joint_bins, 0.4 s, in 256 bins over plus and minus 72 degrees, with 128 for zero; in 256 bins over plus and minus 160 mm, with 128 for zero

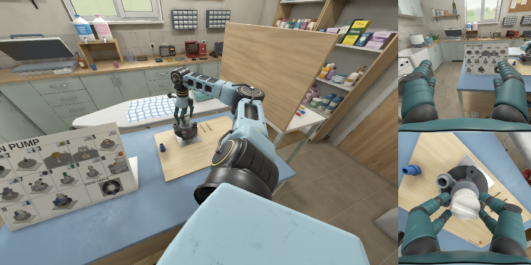R joints 33 87 -28 81 -93 94 -96, 404 -581 997, 0 0 -100, -4 -100 0, 50, tips 19 -33 131, 19 33 131, -19 33 131, -19 -33 131. L joints -7 27 63 131 109 -84 55, 369 362 1201, 78 -63 -7, -63 -77 -6, 112, tips 19 66 131, 19 -66 131, -19 -66 131, -19 66 131. Torso joints 716. Base. Head -65 42. Camera 87 -77 1423, 31 -67 -67, -91 -42 0

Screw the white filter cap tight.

128 128 128 128 128 128 128 92 128 132 128 128 124 128 128 124 128 128 133 128 128 128 128 128 128 128 128 255 128 128 128 128 128 128 128 128 128 128 128 128 128 128 128 128 128 128
